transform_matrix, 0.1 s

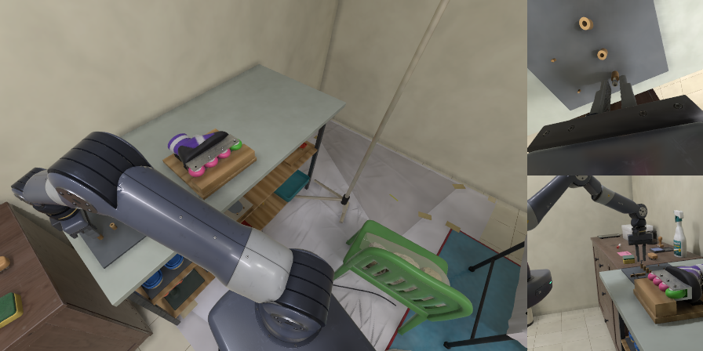R 536 381 56, 1 0 -100, -100 -10 -1, 18. Base. Camera -5 144 720, 52 -36 -78, -55 -83 1
matrix: 0.097 -0.995 0.008 0.536 -0.995 -0.097 -0.004 0.381 0.005 -0.008 -1.000 0.056; gripper: 0.018
base: 0.000 0.000 0.000

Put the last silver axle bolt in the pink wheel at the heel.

matrix: 0.096 -0.995 0.010 0.537 -0.995 -0.096 -0.005 0.381 0.006 -0.009 -1.000 0.056; gripper: 0.000
